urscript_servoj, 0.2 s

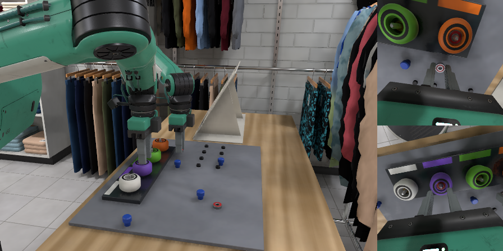R joints 107 21 -115 116 -84 66 -73, 463 -36 78, 0 0 -100, 30 95 0, 31. L joints 93 31 -106 101 -90 75 -128, 571 112 42, 0 0 -100, 30 95 0, 21. Torso joints 552. Base. Camera 503 -834 421, 10 95 -30, 100 -10 1
servoj([1.8660, 0.3685, -2.0127, 2.0196, -1.4604, 1.1555, -1.2678]) # right
rq_move(184) # right
servoj([1.6238, 0.5436, -1.8465, 1.7643, -1.5789, 1.3133, -2.2269]) # left
rq_move(207) # left
set_torso([0.552])
set_base([0.000, 0.000, 0.0000])

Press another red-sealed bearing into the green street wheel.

servoj([1.8560, 0.4457, -2.0305, 1.9566, -1.4504, 1.1688, -1.4065]) # right
rq_move(172) # right
servoj([1.6668, 0.5354, -1.8247, 1.8496, -1.5520, 1.3476, -2.1415]) # left
rq_move(255) # left
set_base([0.000, 0.000, -0.0002])
